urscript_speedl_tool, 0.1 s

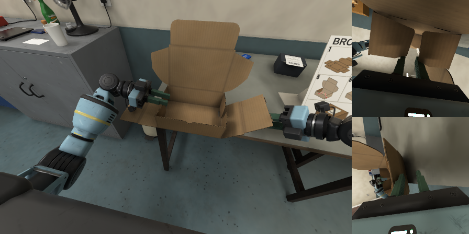R 293 352 287, -56 57 60, 63 77 -14, 30. L -38 330 371, 97 16 -19, 19 -1 98, 26. Base. Head 11 49. Camera 1211, 0 76 65, 100 0 0

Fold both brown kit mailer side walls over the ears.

speedl(in_tool([0.000, 0.000, 0.000, 0.00, 0.00, 0.00]), a=5) # right
rq_move(185) # right
speedl(in_tool([-0.001, 0.005, -0.004, -0.05, 0.00, -0.06]), a=5) # left
rq_move(225) # left
set_base([0.000, 0.000, 0.00])
set_head([0.00, 0.00])
